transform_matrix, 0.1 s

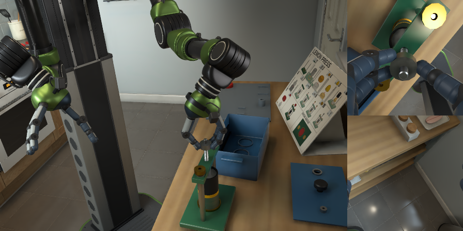R 455 -357 332, 67 -24 -71, 1 -95 32, 126, tips 0 -75 146, 12 74 147, -12 74 147. L 615 -58 235, 1 -1 -100, -55 -83 0, 22, tips 0 20 144, 12 -19 146, -12 -20 146. Base. Camera 1102 -579 707, -67 58 -47, 69 72 -9
right matrix: 0.746 0.005 0.666 0.455 0.218 -0.947 -0.236 -0.357 0.629 0.321 -0.708 0.332; gripper: 0.126; thumb: 0.000 -0.075 0.146; index: 0.012 0.074 0.147; middle: -0.012 0.074 0.147
left matrix: 0.834 -0.551 0.010 0.615 -0.551 -0.834 -0.006 -0.058 0.011 0.000 -1.000 0.235; gripper: 0.022; thumb: 0.000 0.020 0.144; index: 0.012 -0.019 0.146; middle: -0.012 -0.020 0.146
base: 0.000 0.000 0.000

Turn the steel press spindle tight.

right matrix: 0.746 0.006 0.666 0.455 0.218 -0.947 -0.236 -0.357 0.629 0.321 -0.708 0.332
left matrix: 0.924 -0.382 0.008 0.615 -0.382 -0.924 -0.011 -0.057 0.011 0.008 -1.000 0.235; gripper: 0.009; thumb: 0.000 0.021 0.144; index: 0.012 -0.020 0.146; middle: -0.012 -0.021 0.146
